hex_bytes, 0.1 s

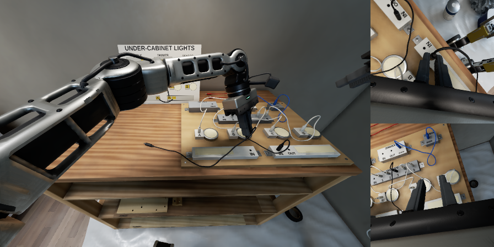R 468 144 342, 4 82 57, 100 0 -7, 26. L 200 279 286, 33 85 -41, -77 -1 -64, 11. Base. Head 8 41. Camera 399, 0 66 75, 100 0 0

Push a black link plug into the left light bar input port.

800800800800800800C307EC7CF89F80383F7F0FFF800800800800800
